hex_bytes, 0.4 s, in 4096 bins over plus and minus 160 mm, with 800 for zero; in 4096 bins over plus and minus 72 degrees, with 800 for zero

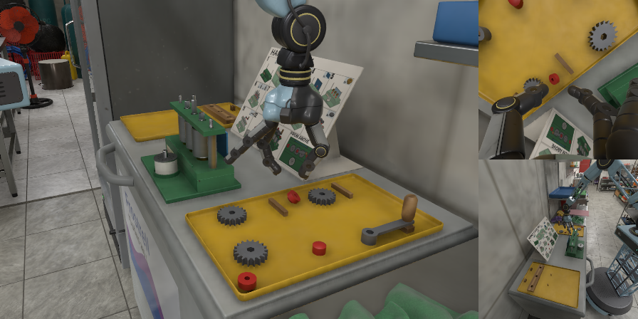R 105 336 746, 0 100 0, -94 0 33, 36, tips 0 -30 176, 30 125 157, 0 29 178, -30 125 157. Base. Camera 1286, 0 39 92, 100 0 0

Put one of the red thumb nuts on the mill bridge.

8007FE71C80080080EBC48007DB8018008008008008167FF800800800800800800
